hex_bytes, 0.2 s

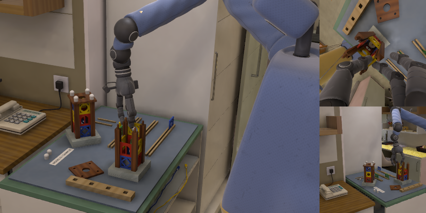R -87 723 1528, 15 97 -16, -32 21 92, 22, tips 0 -12 178, 15 57 178, -15 8 176. Base. Camera 930, 1 39 92, 100 -4 0

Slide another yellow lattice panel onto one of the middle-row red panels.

800800800800800800CE48007AC80C8008008008008C581D800800800
